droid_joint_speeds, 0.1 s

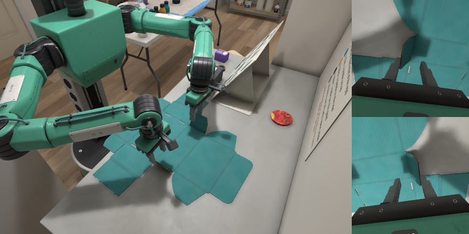R joints 91 41 -84 88 93 -92 48, 656 -225 76, 1 8 -100, 0 -100 -8, 45. L joints 91 16 -85 77 -88 92 -119, 660 11 74, 0 -7 -100, 0 -100 7, 45. Torso joints 478. Base. Camera 965 -535 689, -42 56 -71, 81 59 -1

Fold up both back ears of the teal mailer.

[-0.11, -0.08, 0.18, -0.07, 0.19, 0.15, 0.03, 0.60, -0.07, -0.10, 0.12, -0.05, 0.03, -0.20, 0.04, 0.60, -0.001, 0.000, 0.000, 0.00]
